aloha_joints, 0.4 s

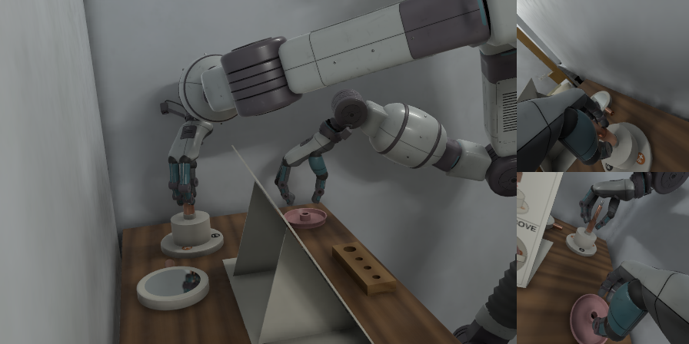R joints 3 16 1 136 8 -82 14, 472 -260 69, 1 0 -100, 100 -7 1, 44, tips 21 26 153, 34 90 155, 9 90 154. L joints 93 -2 -94 64 61 -114 153, 730 -115 131, -1 0 -100, -4 -100 0, 29, tips 21 -33 153, 34 -82 155, 9 -83 154. Torso joints 510. Base. Camera 386 1074 551, 14 -95 -29, -99 -13 -6
[1.630, -0.039, -1.632, 1.110, 1.073, -1.994, 2.663, 0.24, 0.021, -0.033, 0.153, 0.034, -0.082, 0.155, 0.009, -0.083, 0.154, 0.050, 0.284, 0.023, 2.373, 0.143, -1.439, 0.251, 0.37, 0.021, 0.026, 0.153, 0.034, 0.090, 0.155, 0.009, 0.090, 0.154, 0.510, 0.000, 0.000, 0.000]

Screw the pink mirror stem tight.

[1.631, -0.041, -1.634, 1.106, 1.072, -1.996, 2.660, 0.17, 0.021, -0.038, 0.153, 0.034, -0.076, 0.155, 0.009, -0.079, 0.155, 0.050, 0.283, 0.023, 2.373, 0.143, -1.438, 0.251, 0.37, 0.021, 0.026, 0.153, 0.034, 0.091, 0.154, 0.009, 0.091, 0.154, 0.510, 0.000, 0.000, 0.000]
